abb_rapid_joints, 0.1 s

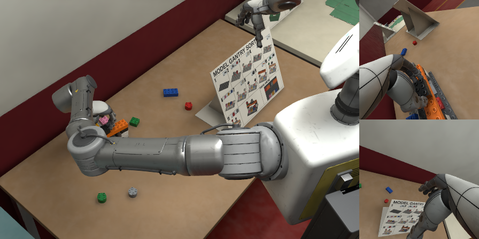R joints 92 50 -58 111 -110 97 -103, 560 -54 500, 0 0 -100, 100 0 0, 104, tips 9 -10 133, 25 112 135, 7 113 135, -11 113 131. L joints 41 58 -47 68 108 -63 -70, 647 431 110, -2 0 -100, -32 95 1, 41, tips 14 -22 134, 26 -79 136, 7 -79 135, -11 -47 60. Torso joints 930. Base. Camera -386 624 1306, 61 -30 -74, -37 -93 7
T_ROB_R: MoveAbsJ [91.8,49.7,-57.6,110.5,-110.3,96.6,-103.4], vmax, fine, tool0;
T_ROB_R: g_MoveTo 103.7;
T_ROB_R: Set_thumb [8.8,-9.9,133.1];
T_ROB_R: Set_index [24.9,112.2,134.9];
T_ROB_R: Set_middle [6.5,112.7,135.3];
T_ROB_R: Set_ring [-11.4,113.1,131.4];
T_ROB_L: MoveAbsJ [41.5,58.5,-47.0,68.3,107.9,-62.8,-70.2], vmax, fine, tool0;
T_ROB_L: g_MoveTo 41.0;
T_ROB_L: Set_thumb [13.9,-21.8,133.8];
T_ROB_L: Set_index [26.0,-78.8,135.5];
T_ROB_L: Set_middle [7.1,-79.3,135.2];
T_ROB_L: Set_ring [-11.3,-46.6,60.4];
Set_torso [930.1];
Set_base [0.0,0.0,0.0];

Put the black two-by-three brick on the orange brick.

T_ROB_L: MoveAbsJ [41.5,58.1,-47.1,68.1,107.6,-62.6,-70.2], vmax, fine, tool0;
T_ROB_L: g_MoveTo 26.2;
T_ROB_L: Set_thumb [17.9,-63.9,117.7];
T_ROB_L: Set_index [23.7,-56.2,129.3];
T_ROB_L: Set_middle [5.5,-57.5,127.0];
T_ROB_L: Set_ring [-11.5,-45.7,60.1];
